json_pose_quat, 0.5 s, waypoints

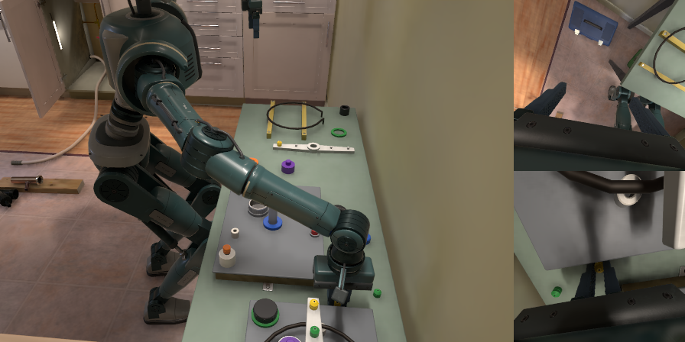R 394 -680 14, 0 0 -100, -98 21 0, 15. L 387 402 249, 0 0 -100, 0 -100 0, 110. Base. Camera 145 -1172 741, 13 80 -59, 99 -16 0
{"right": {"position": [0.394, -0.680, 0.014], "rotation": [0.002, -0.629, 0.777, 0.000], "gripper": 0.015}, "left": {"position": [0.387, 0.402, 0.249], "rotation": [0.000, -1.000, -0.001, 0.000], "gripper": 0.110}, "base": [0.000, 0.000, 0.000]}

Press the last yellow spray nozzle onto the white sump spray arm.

{"right": {"position": [0.395, -0.676, 0.076], "gripper": 0.000}, "base": [-0.001, 0.000, 0.000]}
